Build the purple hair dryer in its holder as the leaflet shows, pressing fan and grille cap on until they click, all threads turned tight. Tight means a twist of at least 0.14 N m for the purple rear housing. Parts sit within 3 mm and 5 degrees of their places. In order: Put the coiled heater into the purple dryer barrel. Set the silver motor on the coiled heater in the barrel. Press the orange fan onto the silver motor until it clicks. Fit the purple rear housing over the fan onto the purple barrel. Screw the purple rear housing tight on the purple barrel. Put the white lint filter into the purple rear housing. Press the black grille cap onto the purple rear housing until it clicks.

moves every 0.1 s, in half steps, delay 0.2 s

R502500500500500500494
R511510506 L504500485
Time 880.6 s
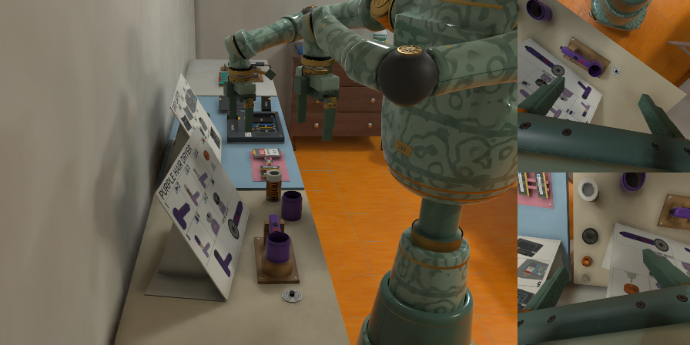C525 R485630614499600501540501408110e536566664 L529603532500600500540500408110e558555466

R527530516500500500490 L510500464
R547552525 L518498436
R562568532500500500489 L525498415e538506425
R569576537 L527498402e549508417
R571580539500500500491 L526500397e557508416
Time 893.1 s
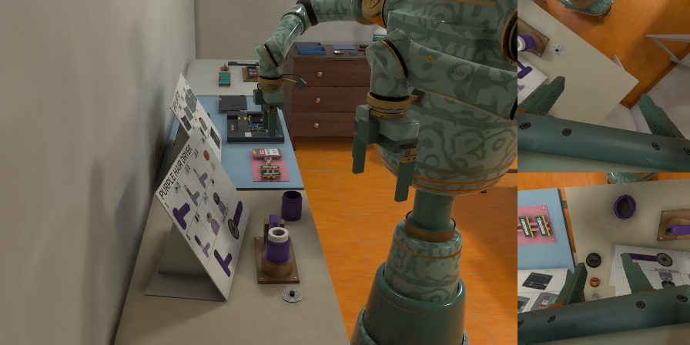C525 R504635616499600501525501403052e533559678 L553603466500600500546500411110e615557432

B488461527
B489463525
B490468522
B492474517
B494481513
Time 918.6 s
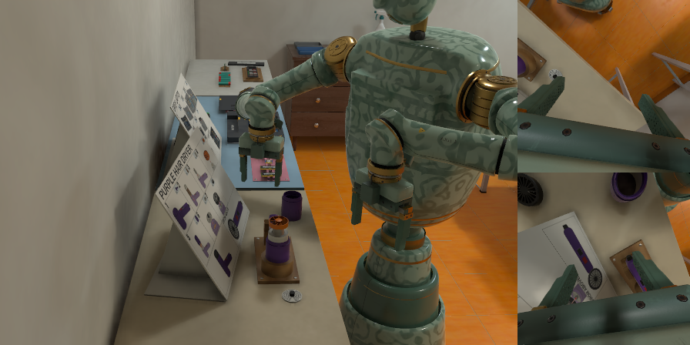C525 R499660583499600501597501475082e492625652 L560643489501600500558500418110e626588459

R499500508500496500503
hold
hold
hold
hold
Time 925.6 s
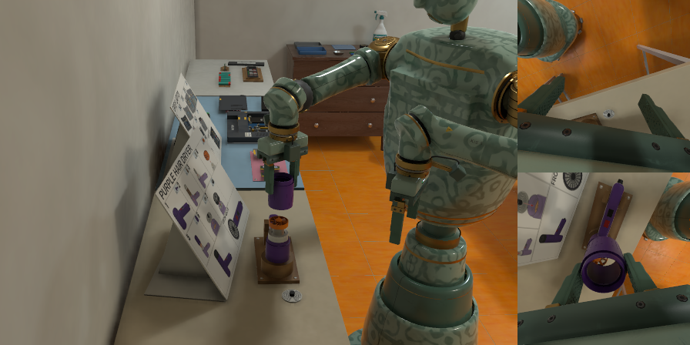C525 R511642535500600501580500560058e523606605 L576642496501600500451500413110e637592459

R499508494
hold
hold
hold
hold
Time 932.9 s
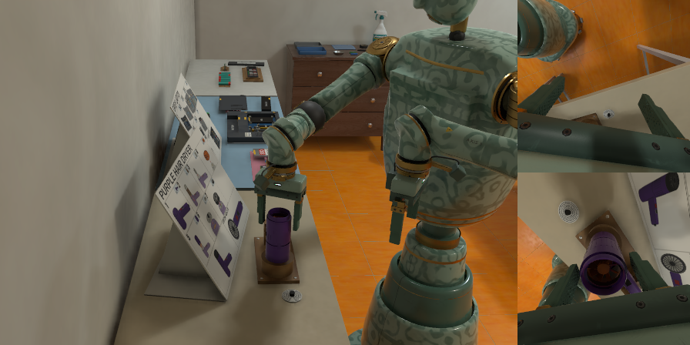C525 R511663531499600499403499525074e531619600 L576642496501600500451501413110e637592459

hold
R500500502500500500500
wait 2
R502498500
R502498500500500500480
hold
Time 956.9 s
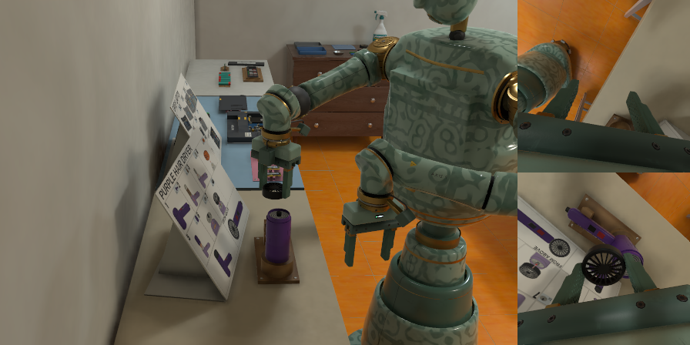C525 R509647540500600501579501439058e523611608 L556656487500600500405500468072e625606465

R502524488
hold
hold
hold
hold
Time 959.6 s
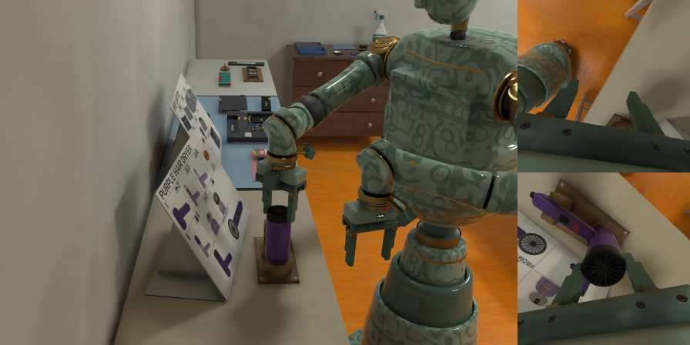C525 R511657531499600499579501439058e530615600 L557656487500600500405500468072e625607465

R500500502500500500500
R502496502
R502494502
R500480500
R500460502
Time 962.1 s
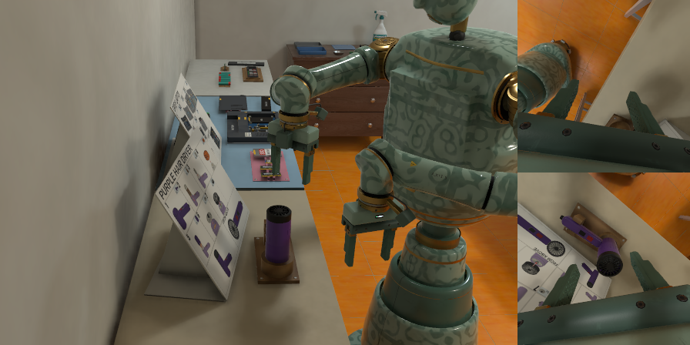C525 R517636540499600499579500439076e519602610 L556656487500600500405500468072e625607464

done
